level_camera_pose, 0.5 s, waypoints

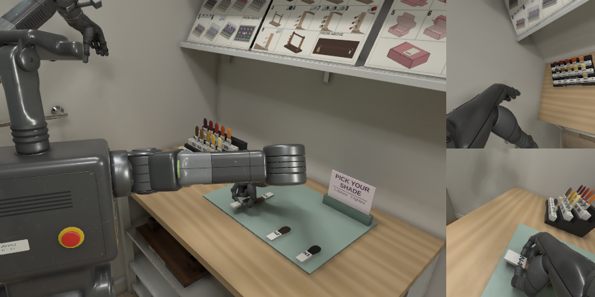R 75 620 947, -28 94 -20, -63 -2 78, 10, tips 18 29 107, 18 64 108, 7 45 63, -10 41 57, -22 41 51. L -422 141 1093, 1 100 8, -20 8 -98, 96, tips 15 12 123, 21 -106 124, 4 -106 125, -13 -107 122, -28 -104 102. Base. Camera 650, 1 39 92, 100 -3 0
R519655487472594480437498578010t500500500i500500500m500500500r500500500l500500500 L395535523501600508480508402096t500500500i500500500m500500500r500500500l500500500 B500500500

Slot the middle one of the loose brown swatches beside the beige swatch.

R519655487472594480437498578000t500506497i501493497l500501499
